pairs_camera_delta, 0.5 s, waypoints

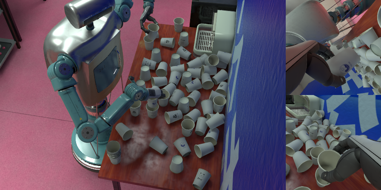R 50 8 1838, -4 24 97, 99 -12 7, 58, tips 15 10 124, 21 83 125, 4 83 125. L 58 -397 2095, 56 79 -26, 82 -47 32, 57, tips 16 -11 124, 21 -83 125, 4 -83 126. Base. Camera 1614, -3 -62 -78

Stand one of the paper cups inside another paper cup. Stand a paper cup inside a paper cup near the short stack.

R: position x=+0 y=+2 z=+4 rotation rx=+0.0 ry=+0.0 rz=+0.1 grip=-3 thumb thumb_x=+0 thumb_y=+2 thumb_z=+0 index index_x=+0 index_y=-2 index_z=+0 middle middle_x=+0 middle_y=+0 middle_z=+0 | L: position x=-23 y=-32 z=+74 rotation rx=-1.9 ry=+9.6 rz=+0.7 grip=-4 thumb thumb_x=+0 thumb_y=-2 thumb_z=+0 index index_x=+0 index_y=+1 index_z=+0 middle middle_x=+0 middle_y=+1 middle_z=+0 | base forward=+0 left=+0 turn_left=+0.0
